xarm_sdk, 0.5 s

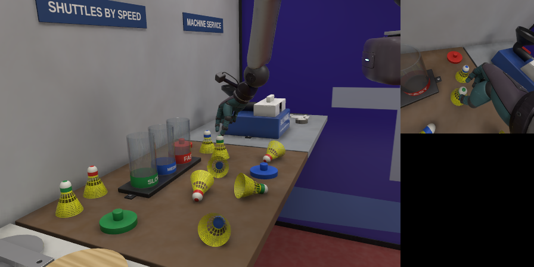R 563 -241 899, 26 20 -95, 60 -80 0, 22, tips 15 20 125, 15 72 125, 6 43 74, -10 40 66, -21 39 60. Base. Camera 229 798 1172, 35 -90 -25, -93 -36 -4
arm.set_servo_cartesian([562.6, -241.2, 899.3, 179.9, -19.1, 37.0])
arm.set_gripper_position(199)
arm.move_thumb(14.8, 20.4, 124.6)
arm.move_index(15.1, 72.4, 125.4)
arm.move_middle(6.0, 43.4, 74.4)
arm.move_ring(-10.1, 40.0, 65.7)
arm.move_little(-21.4, 39.2, 59.8)
base.move(0.0, 0.0, 0.0)

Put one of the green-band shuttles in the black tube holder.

arm.set_servo_cartesian([563.4, -241.1, 867.6, 179.9, -19.1, 37.0])
arm.set_gripper_position(104)
arm.move_thumb(14.8, 28.6, 124.6)
arm.move_index(15.2, 65.3, 125.5)
arm.move_middle(6.4, 43.4, 74.4)
arm.move_little(-21.1, 39.2, 60.2)
base.move(-0.1, -0.1, 0.0)
